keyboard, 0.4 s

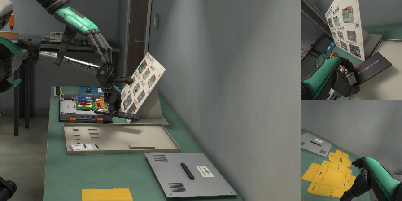R -148 215 1039, 0 100 0, 100 0 -6, 96, tips 15 -12 123, 21 106 124, 4 106 125, -13 107 122, -28 104 102. L -115 581 1823, 0 100 2, -23 2 -97, 50, tips 15 -13 125, 24 -78 125, 7 -78 125, -10 -42 56, -22 -41 51. Base. Camera 658, 2 27 96, 100 -8 0

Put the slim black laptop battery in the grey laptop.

L> a94 f1 w64 e27 x14
